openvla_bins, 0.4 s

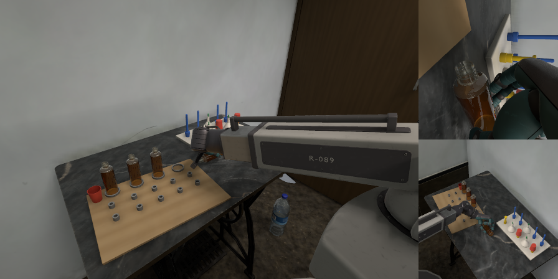R 23 55 883, 58 43 69, -56 -40 72, 38, tips 15 20 122, 23 72 123, 6 73 123, -7 29 64, -17 31 56. Base. Camera 499, 1 -88 -48

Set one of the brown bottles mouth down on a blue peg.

128 128 128 128 128 128 137 128 127 128 128 132 128 128 131 128 128 129 136 128 128 137 128 128 128
